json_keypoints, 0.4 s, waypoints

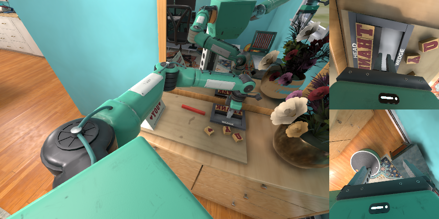R 375 -439 347, 0 0 -100, 1 -100 0, 110. L 735 241 56, -1 -1 -100, -87 -48 1, 13. Base. Head 50 44. Camera 120 75 614, 45 55 -70, 77 -64 0
{"right": {"points": [375.0, -439.1, 466.9, 374.3, -373.7, 347.1, 375.1, -503.7, 346.7]}, "left": {"points": [735.7, 241.5, 176.2, 720.3, 232.9, 56.4, 749.2, 248.9, 56.1]}, "base": [0.0, 0.0, 0.000], "head": [0.877, 0.763]}

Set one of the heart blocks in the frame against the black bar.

{"right": {"points": [374.3, -439.3, 467.0, 373.8, -373.9, 347.2, 374.4, -503.9, 346.8]}, "left": {"points": [713.2, 256.8, 261.6, 682.2, 234.8, 141.9, 740.4, 280.9, 141.4]}, "base": [-0.2, -0.1, 0.000]}
